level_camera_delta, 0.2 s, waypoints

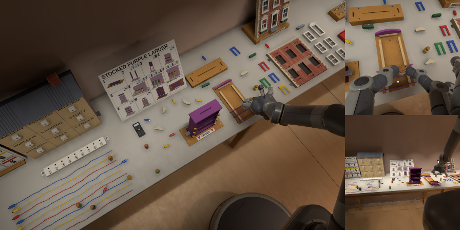R 404 1152 563, -12 79 60, 96 -6 28, 12, tips 0 -19 176, 30 105 171, 0 16 178, -30 106 171. Base. Camera 1300, 0 92 39, 100 0 0

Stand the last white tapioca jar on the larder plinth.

R475510478500497500488t500504499i500500500m500494498r500500500 B500500500
